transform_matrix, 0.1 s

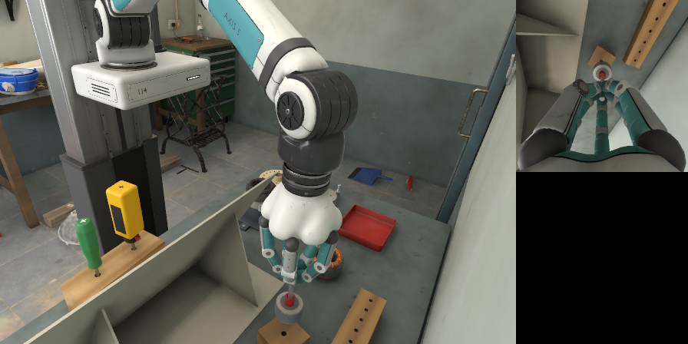R 715 -245 1044, 0 -1 -100, 78 -63 0, 2, tips 0 -9 146, 9 -3 147, 5 8 147, -5 7 147, -8 -3 147. Base. Camera 852 -571 1408, -46 73 -50, 83 55 4
matrix: 0.629 0.778 0.000 0.715 0.778 -0.629 -0.005 -0.245 -0.004 0.003 -1.000 1.044; gripper: 0.002; thumb: 0.000 -0.009 0.146; index: 0.009 -0.003 0.147; middle: 0.005 0.008 0.147; ring: -0.005 0.007 0.147; little: -0.008 -0.003 0.147
base: 0.000 0.000 0.000

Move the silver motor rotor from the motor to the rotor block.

matrix: 0.629 0.778 0.000 0.714 0.778 -0.629 -0.007 -0.245 -0.005 0.004 -1.000 1.039; gripper: 0.011; thumb: 0.000 0.007 0.137; index: -0.014 0.006 0.129; middle: -0.008 -0.014 0.129; ring: 0.010 -0.015 0.127; little: 0.018 0.005 0.128
